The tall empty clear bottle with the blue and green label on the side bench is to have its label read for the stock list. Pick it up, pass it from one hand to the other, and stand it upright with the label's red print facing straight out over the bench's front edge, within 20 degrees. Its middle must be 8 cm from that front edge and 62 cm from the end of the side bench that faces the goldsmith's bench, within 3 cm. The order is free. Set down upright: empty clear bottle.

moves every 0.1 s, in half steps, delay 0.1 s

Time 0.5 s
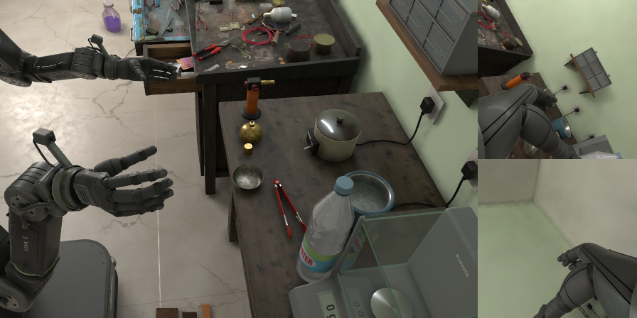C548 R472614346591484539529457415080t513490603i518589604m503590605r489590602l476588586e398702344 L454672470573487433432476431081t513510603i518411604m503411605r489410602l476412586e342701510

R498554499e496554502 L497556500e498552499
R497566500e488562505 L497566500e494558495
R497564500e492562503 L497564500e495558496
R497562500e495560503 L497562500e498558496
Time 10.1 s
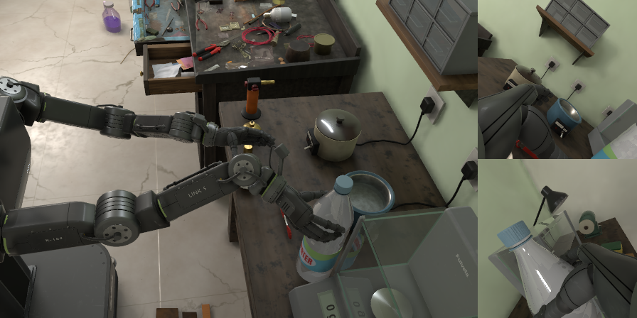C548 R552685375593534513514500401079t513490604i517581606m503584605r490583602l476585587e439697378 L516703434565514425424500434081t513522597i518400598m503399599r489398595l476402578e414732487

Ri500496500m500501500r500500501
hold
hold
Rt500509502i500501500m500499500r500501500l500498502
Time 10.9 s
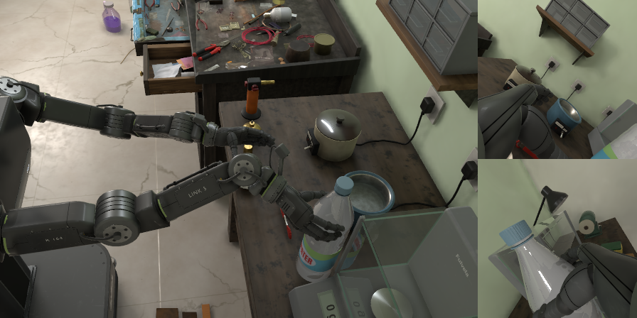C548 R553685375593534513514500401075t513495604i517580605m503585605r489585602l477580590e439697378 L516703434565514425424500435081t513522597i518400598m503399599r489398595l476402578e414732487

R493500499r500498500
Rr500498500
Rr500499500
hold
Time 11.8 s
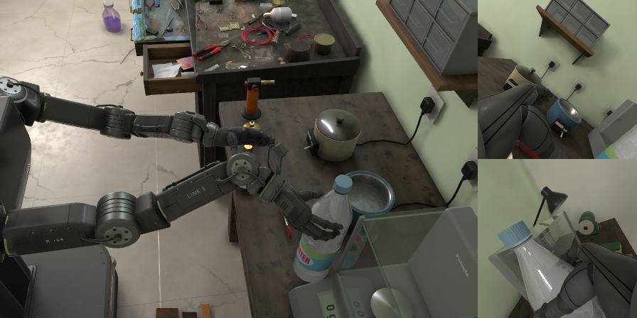C548 R551683375593534513514500401072t512496605i518578606m503583605r490583602l477577591e439699378 L516703433565514425424500435081t513522597i518400598m503399599r489398595l476402578e414732487

R445442569500496500500e498500509
R444446595500494500500e498486514
R448456611500494500500e496474520
R453466615500494500500e497464524
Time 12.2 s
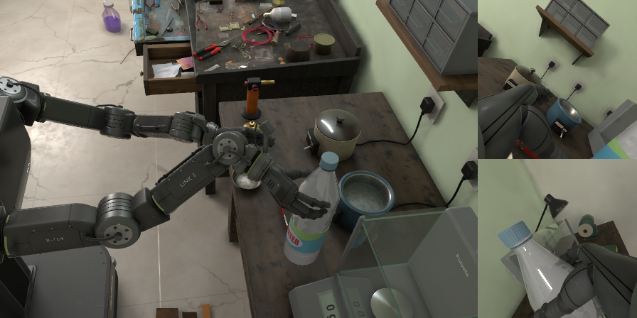C548 R543674387593534515516500401071t512496605i518578606m503583605r490583602l477577591e439699380 L516703433565514425424500435081t513522597i518400598m503399599r489398595l476402578e414732487

R461478606t501510501r500499500e493460529 Le500500500
R468486594500496500500
R477490575
R481492558
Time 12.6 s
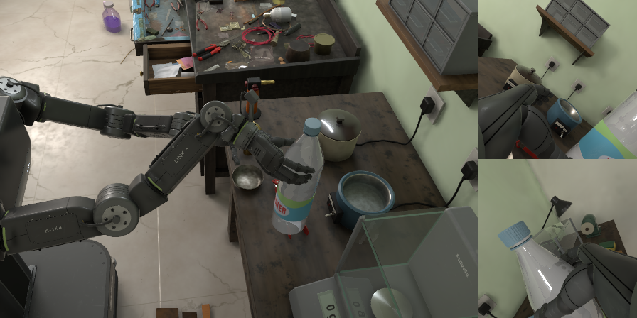C548 R537671402593534517518500402071t512496605i518578606m503583605r490583602l477577591e438695383 L516703434565514425424500434081t513522597i518400598m503399599r489398595l476402578e414732487

R487494536
hold
R495498506500498500500
hold
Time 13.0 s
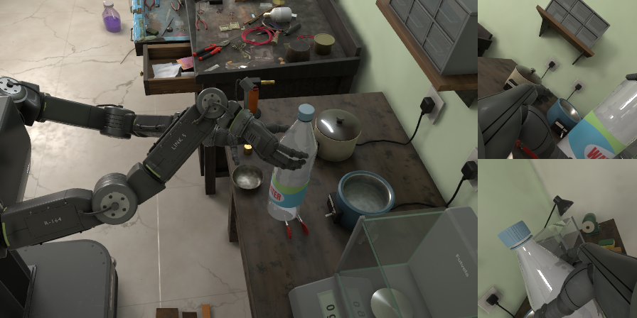C548 R535670410592534517518500402071t513496604i518578606m503583605r490583602l477577591e437692388 L516703434565514425424500434081t513522597i518400598m503399599r489398595l476402578e414732487

hold
R497498497
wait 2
R497498497
R498498496
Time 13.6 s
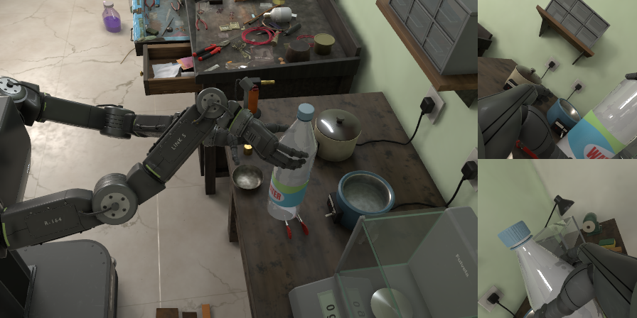C548 R535670410592534518519500402071t513496604i518578606m503583605r490583602l477577591e437692387 L516703434565514425424500434081t513522597i518400598m503399599r489398595l476402578e414732487

hold
hold
hold
hold
L510498485t500499501i500501501m500501501r500502501l500501501
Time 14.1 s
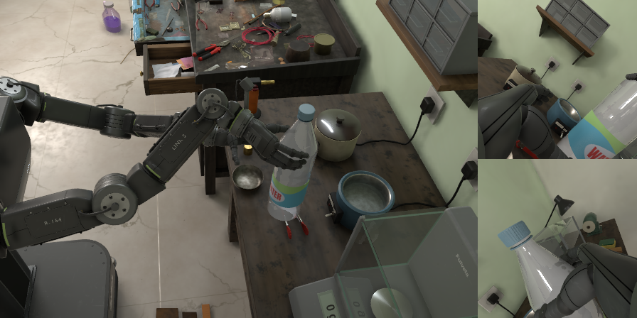C548 R536670410592534518519500402071t513496604i518578606m503583605r490583602l477577591e437692387 L516703434565514425424500435081t513522597i518400598m503399599r489398595l476402578e414732487

L523500470498498499500
L540502448497498497500t500499500m500501500r500501501
L552502434497496497500t500498501i500503501m500502501r500502502l500502502
L557502425497496497500t500496501i500504502e532456414
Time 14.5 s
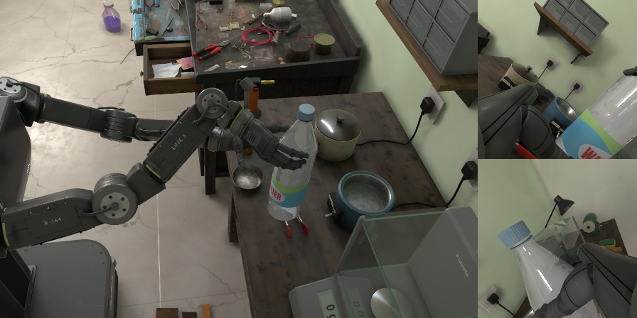C548 R536670410592534518519500402071t513496604i518578606m503583605r490583602l477577591e437692387 L522703427566512426425499434081t513521598i518401599m503401600r489400597l476403579e417730479

L557500425497496497500t500499500i500504502m500502501r500502501e533440420
L553500432t500497502i500503502m500504503r500504502l500503502e529430430
L546498444i500504503m500505503r500506503l500504503e525428437
L535498456t500497502i500504503m500505503r500505503l500504503e519436448
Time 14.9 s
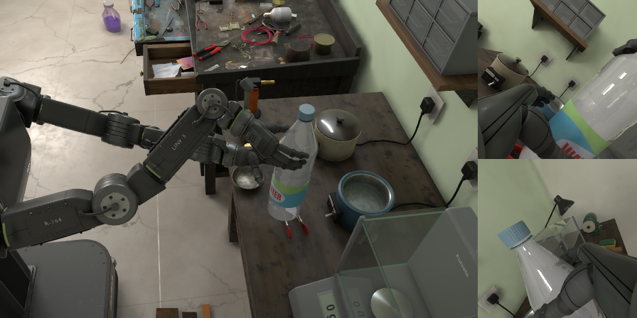C548 R536670410592534518519500402071t513496604i518578606m503583605r490583602l477577591e437692387 L532704416567510426426499433081t513517600i518405601m503405602r490405599l476407582e421720467

Rt502510502i499491501m500496501r500498500 L525496469t500497501i500507503m500506503r500505503l500505503e514446457
L514496483t500493503i500508503m500505502r500505502l500504503e508466470
Lt500495503m500505501r500505501l500504503
L500498497t500496502i500502501m500505500r500505500
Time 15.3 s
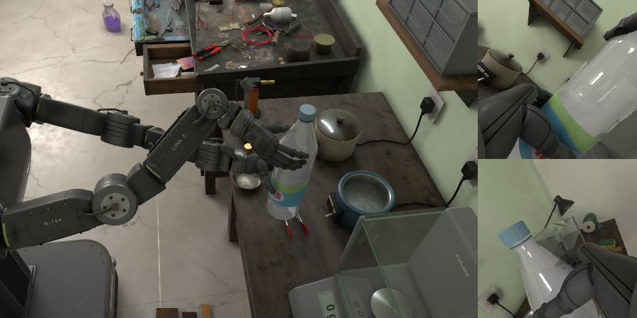C548 R536670410592534518519500402071t514495605i517577606m503582606r490582602l477577591e437692387 L535704412567510426426499433081t512512602i518413605m503411605r490411602l476412586e423714462

Lt500499500m500505500r500505500l500503502
Lt501500500i500501500m500505500r500505500l500503502
Li500501500m500506500r500506500l500504502
Rt500511501i500492500 Li500499500m500506500r500506500l500504502
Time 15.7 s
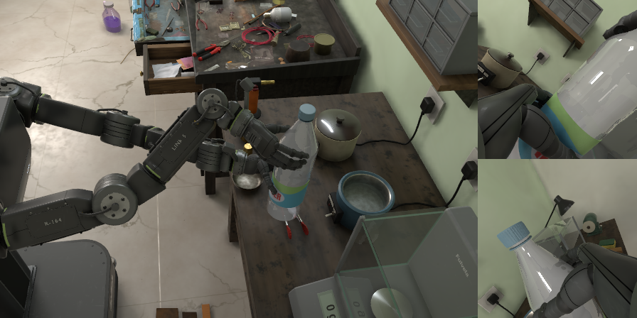C548 R536670410592534518519500402072t513495605i517577606m503582606r490582602l477577591e437692387 L535704412567511427426499433081t513513602i517413605m503416605r490416602l476415588e423714462

Lm500501500r500506500
Lt499492502i500501500r500501500l500502501
Lt499487504i500504501m500501500r500501501
Lt499484504i500505501m500503500r500502501
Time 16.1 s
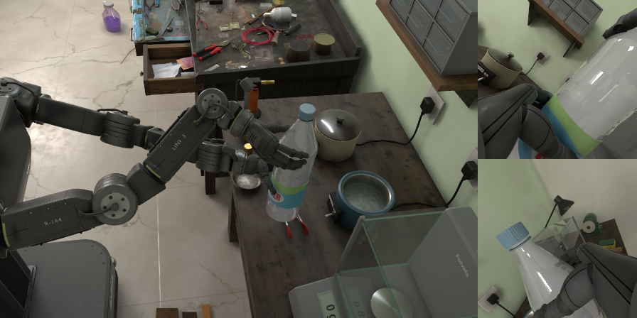C548 R536670410592534518519500402072t513495604i517577606m503582606r490582602l477577591e437692387 L535704412567511427426499433081t513513602i517414605m503418605r489418602l476419589e423714461

Lt500486503
Lr500502500
Lm500504500
Lt500488503
L494496500
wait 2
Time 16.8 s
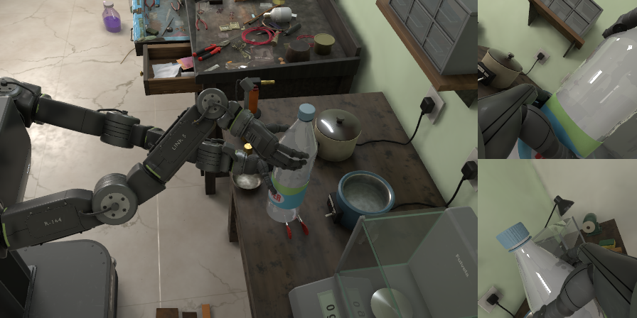C548 R536670410592534518519500402074t513494604i518578606m503583606r489583602l476578591e437692387 L535703412567511427426499432081t512512602i517414605m503418605r489418602l476419590e423714462

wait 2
Rt500506501i500496500m500498500r500499500
R494498500t499500500i500499500m500499500r500499500
Rt500499500i500501500m500501500r500501500l500501500
Rt500499500i500502500m500502500r500502500l500502499
Rt500498500i500502500m500503500r500503500l500502499
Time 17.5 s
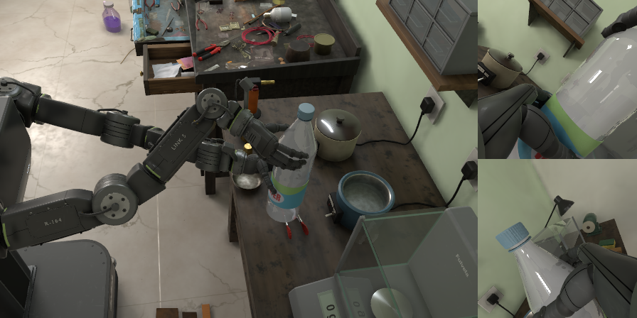C548 R535670410592534518519500402078t513492604i518580605m503585606r489584602l476579590e437692387 L535703412567510427426499432081t512512603i517415605m503419605r489418602l476419590e423714462

R493498502t500498500i500503500m500503500r500503500l500502499e498504511 Li500505501r501503500
R482490508501498498500t500494498i500511498m500508498r500508499l500509496e492522530
R472490499t500490495i500515494m500512494r500512496l499519488e483546547 Le500496497
R455490488503494497500t499489494i500514493r500512494e481574540
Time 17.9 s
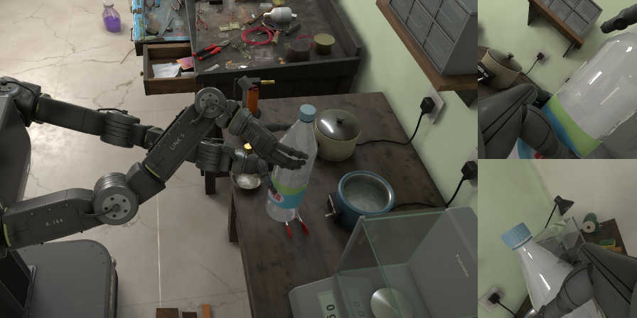C548 R534669411592534519520500402080t513488603i518588604m503590605r489590601l477583589e436694389 L535703412567511427426499433081t512511603i517416606m503419605r490420602l476419590e423714462

R440490474502490494500t499493496m500508495e479592530
R422490459506482490500m500503498l500505496e478608513 Lt501488503i500503501r500503501
R411490447509474484500e476616497
R403494432513468479500e476618476
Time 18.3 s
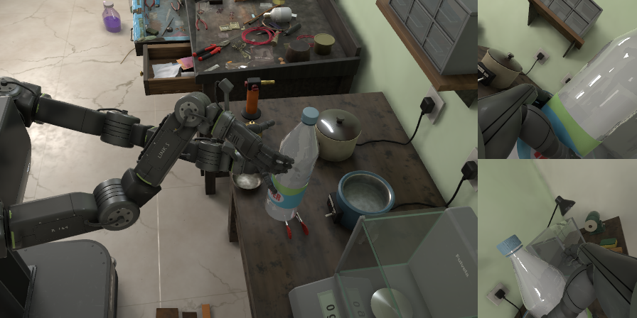C548 R525667407591530527528502404080t512479598i518599598m503600599r489600596l477595580e433707394 L535703412567511427426499433079t513510603i517417606m503420605r490420602l476419590e423714462

R404500419513462476500e478612455
R410508408513460476500e481608425 Lt500491502r500502500
R417516401511458475500e484600388
R427524394511458475500e482594350 Lm500503501
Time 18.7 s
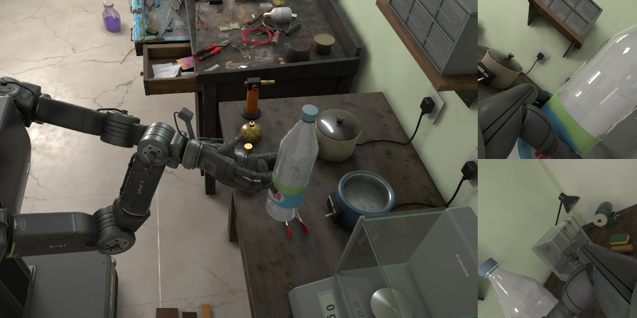C548 R509668393586515549549505413080t512479598i518599598m503599599r489600596l477597579e429730384 L535703412567511426426499433079t513509603i517416606m503419605r490419602l476419590e423714462

R436530391511458475500e471586321 Lt499491502
R446534395510462479500e459572324 L497498500
R455532405509466481500e450558356
R465526422507474485500
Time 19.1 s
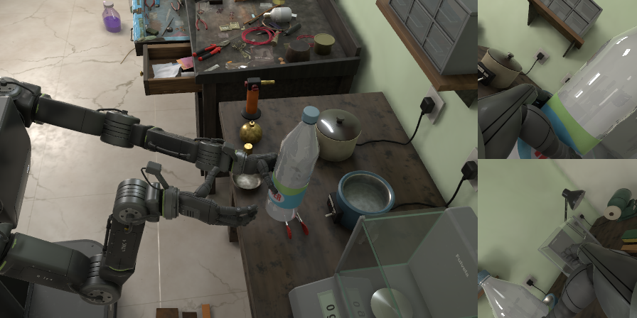C548 R501672378576503565565502424080t512479598i518599598m503599599r489600596l477597579e426740363 L535703412567511427426499433079t513509603i517416606m503419606r490419602l476419590e423714462

R474520438505480488500
R483512461
hold
R495502493
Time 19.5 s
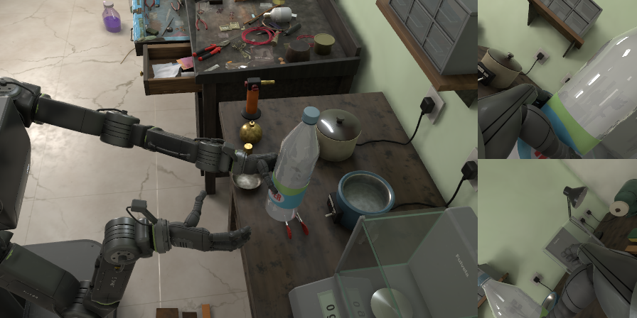C548 R497675368569496572572500431080t512479598i518599598m503599599r489600596l477597579e419746350 L535703412567511427426499433079t513509603i517416606m503419606r490419602l476419590e423714462

R496500499500498500500
hold
hold
hold
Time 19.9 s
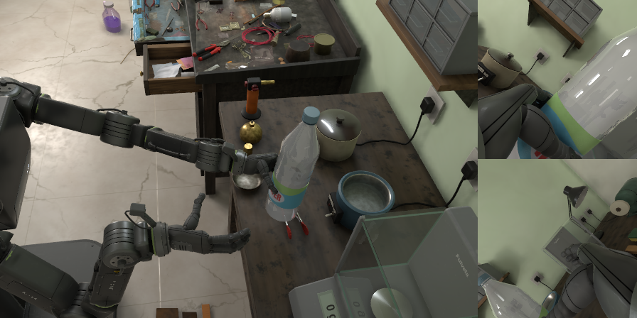C548 R497676368568496573573500432080t512479598i518599598m503599599r489600596l477597579e418747349 L535703412567511427426499433079t513509603i517416606m503419606r490419602l476419590e423714462

R499498502 L492498485498504499500
L486498464500508497500e501490490
L480498438498514496500e503482481
L476496421497518495500e502476473
L477498411497520495500e500468460
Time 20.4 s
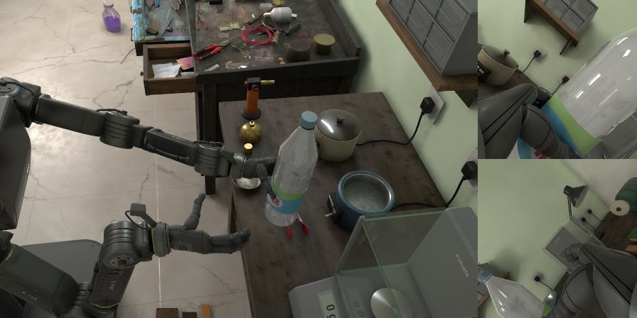C548 R497676368568496573573500432080t512479598i518599598m503599599r489600596l477597579e418746349 L533703405563509423423500436079t513509603i517416606m503419606r490419602l476419590e423712459

L478498409497520495500e498464448
L482498418497516495500e496464438
L484496427498512496500e491466434
L488496444
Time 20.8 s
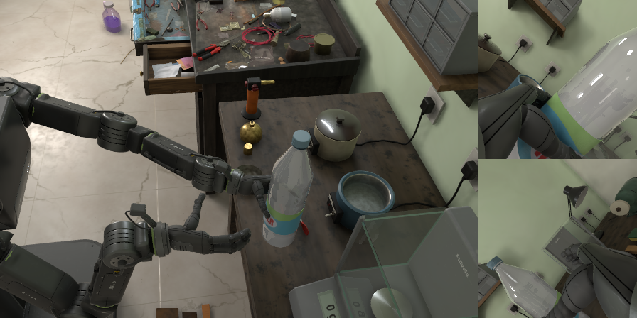C548 R497676368568496573573500432080t512479598i518599598m503599599r489600596l477597579e418746349 L530703390556506417417501444079t513509603i517416606m503419606r490419602l476419590e423707451

L490496457
L491496474
L492498488
Lt499492502m501503500r500503501
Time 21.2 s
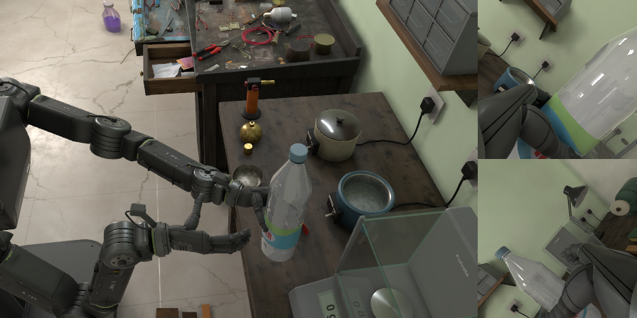C548 R497676368568496573573500432080t512479598i518599598m503599599r489600596l477597579e418746349 L529703383554505416416502446079t513509603i517416606m503419606r490419602l476419590e421704444

hold
hold
Lt500492502r500502500
hold
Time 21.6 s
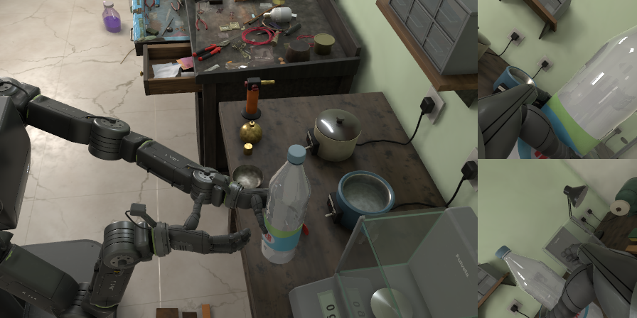C548 R497676368568496573573500432080t512479598i518599598m503599599r489600596l477597579e418746349 L529703383554505416416502446080t512510603i517416606m504419606r490419603l476419590e421704443

hold
hold
L493498505
hold
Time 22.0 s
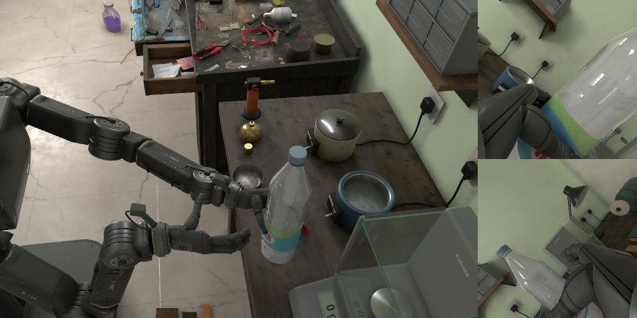C548 R497676368568496573573500432080t512479598i518599598m503599599r489600596l477597579e418746349 L529703383554505416416502446080t512510603i517416606m504419606r489419602l476419590e421704443

hold
hold
L495496503
hold
hold
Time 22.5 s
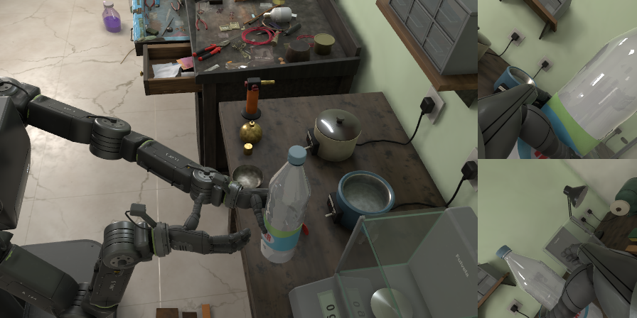C548 R497676368568496573573500432080t512479598i518599598m503599599r489600596l477597579e418746349 L529703383554505416416502446080t512510603i517416606m504419606r489419602l476419590e421704445

R497502503 L495502503
R497516503e500518500 L495516503e500516500
R497534503e500536500 L495534503e500536500
R499552502e497554500 L495552503t501492502m500503500e500552497
R499562502e494560500 L497560503e498558493
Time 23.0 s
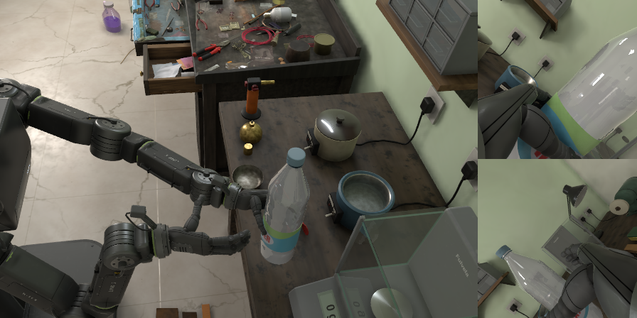C548 R497679368568496573573500432080t512479598i518599598m503599599r489600596l477597579e418751349 L529707383554505416416502446080t512510603i517416606m504419606r489419602l476419590e421709445

R497562500e494562500 L496562502e498558493
R496554502e500558500 L495554503e498556496
R496538502e507544501 L495538503e500546500
Re507526501
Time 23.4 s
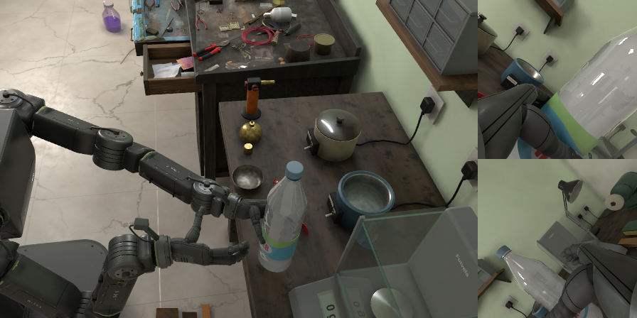C548 R497689368568496573573500432080t512479598i518599598m503599599r489600596l477597579e418760349 L529717383554505416416502446080t513510603i517416606m503419606r489419602l476419590e421718445

hold
hold
hold
hold
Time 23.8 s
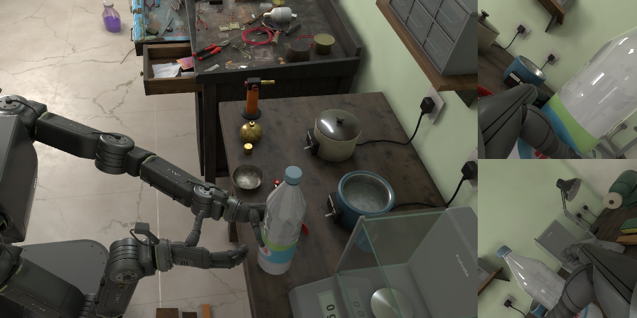C548 R497691368568496573573500432080t512479598i518599598m503599599r489600596l477597579e418762349 L529718383554505416416502446080t513510603i517416606m503419606r489419602l476419590e421720445

L496502502
L495504503
hold
Lt499494502i500503501
L497500503t499498500i500501500m500501500r500501500
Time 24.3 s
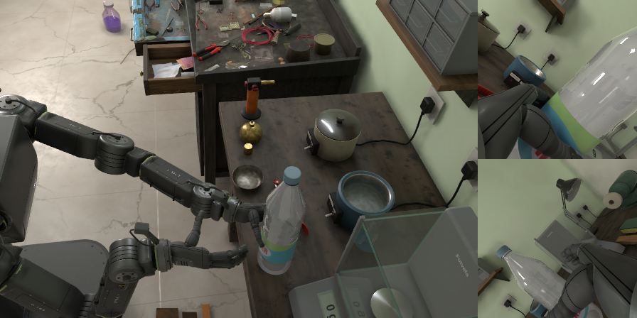C548 R496691368568496573573500432080t512479598i518599598m503599599r489600596l477597579e418762349 L529719383554505416416502446080t514510603i518416606m504419606r490419602l476419590e421720445

Lt499500500i500499500m500499500r500499500
Lt499500500m500498500r500498500l500499499
L496498502t500501500i500497499m500497500r500497500l500498499
Lt500501500i499497499m500497500r500497500l500497499
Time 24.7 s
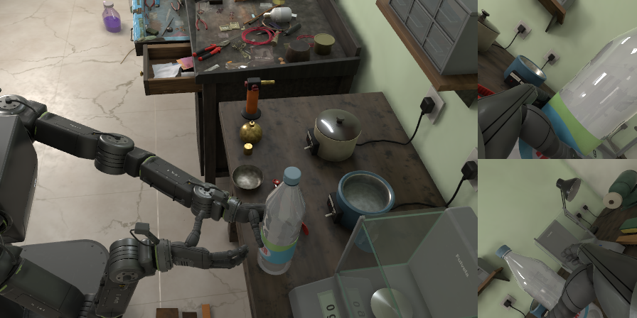C548 R497691368568496573573500432080t512479598i518599598m503599599r489600596l477597579e418762349 L529719383554505416416502446081t514512603i518416606m504418606r490418602l477420590e421720445

Lt499503498i499492496m500493499r500494500l500494497
Lt499508495i500485491m500487495r500487496l501491494
L496496505t498509494i500486492m500488495r500486494l500488492
L491496513t499505497i500490494m500490495
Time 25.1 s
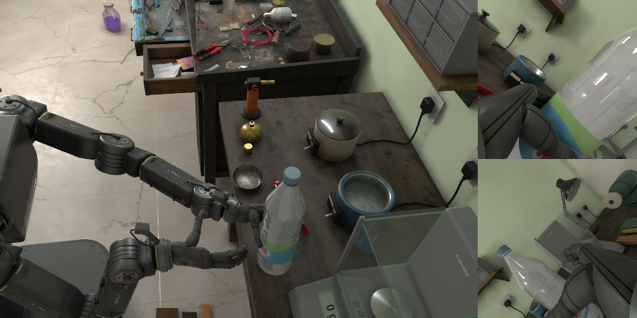C548 R497691368568496573573500432080t512479598i518599598m503599599r489600596l477597579e418762349 L529719383554505416416502446081t513516601i517408603m504410604r490411602l477414587e421720445

L485498524i500498499r500495497l499493495
L473504540l499497497e516530591
L463506555e515524617
L450508573506500505500l500499499e511518637
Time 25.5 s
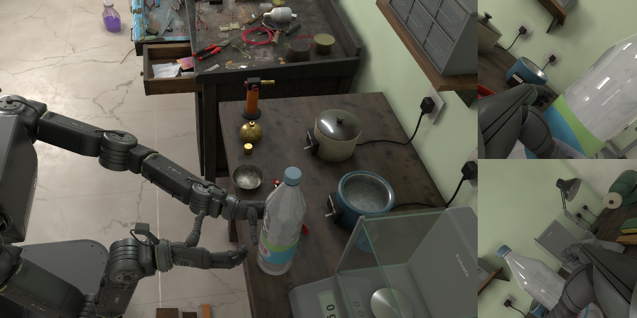C548 R497691368568496573573500432080t512479598i518599598m503599599r489600596l477597579e418762349 L527719386554505416416502446081t512521598i517400598m504400600r490400596l476404580e423723452

L439502588515502510500l500498498e502510647
L432486600524502518500e496480651
L429472603531502522500e490448642
L433462595533502523500e486428623
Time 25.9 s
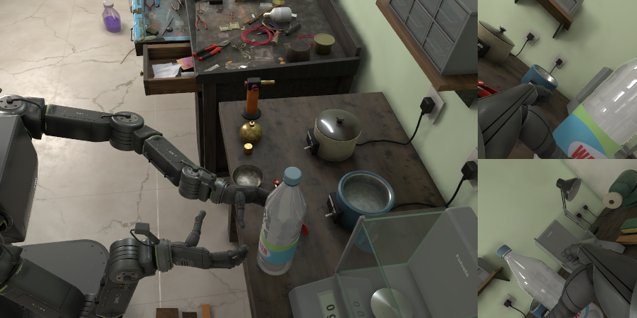C548 R497691368568496573573500432080t512479598i518599598m503599599r489600596l477597579e418762349 L519719399554512417416502445081t512521598i517401598m504400599r490400596l477405580e424725475

L441458584528502522500e483422599
L451458569524502518500e483432575
Re500500500 L463464552518502513500e484444555
L475474534
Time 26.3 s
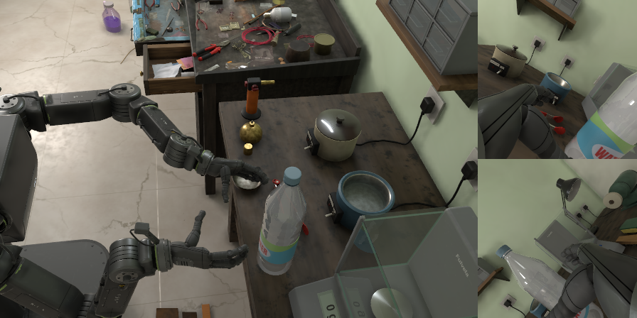C548 R497691368568496573573500432080t512479598i518599598m503599599r489600596l477597579e418762349 L509713414551533421416500446081t512521598i517401598m504400599r490400596l477405581e421712495

hold
L493492508503500503500
hold
hold
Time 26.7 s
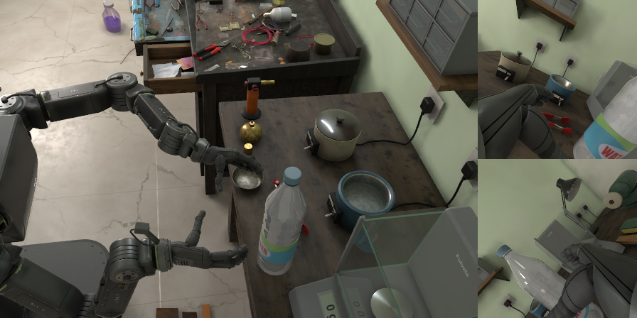C548 R497691368568496573573500432080t512479598i518599598m503599599r489600596l477597579e418762348 L507711417550537422416500446081t512521598i517401598m504400599r490400596l477405581e420709497

hold
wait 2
L500498500
L501498498
hold
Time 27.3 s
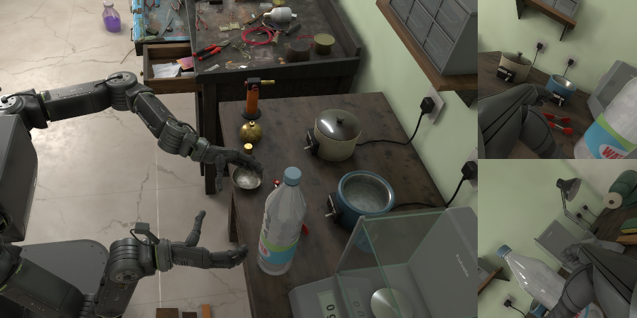C548 R497691368568496573573500432080t512479598i518599598m503599599r489600596l477597579e418762348 L507711417550538422416500446081t512521598i517401598m504400599r490400596l477405581e420709497

hold
hold
hold
hold
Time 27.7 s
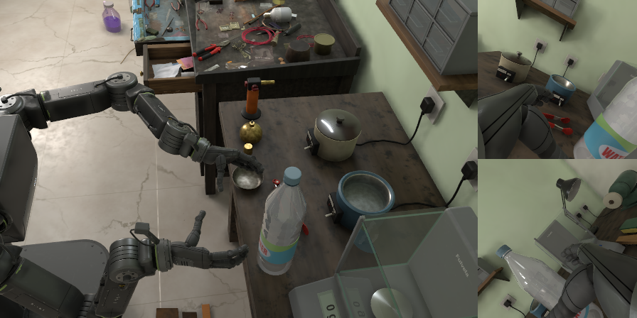C548 R497691368568496573573500432080t512479598i518599598m503599599r489600596l477597579e418762348 L507711417550538422416500446081t512521598i517401598m504400599r490400596l477405581e420709497

hold
hold
hold
hold
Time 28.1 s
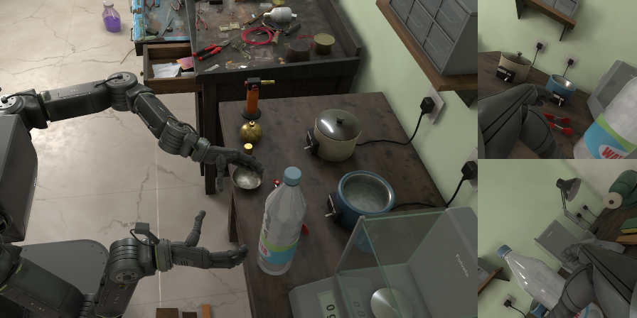C548 R497691368568496573573500432080t512479598i518599598m503599599r489600596l477597579e418762348 L507711417550538422416500446081t512521598i517401598m504400599r490400596l477405581e420709497

done
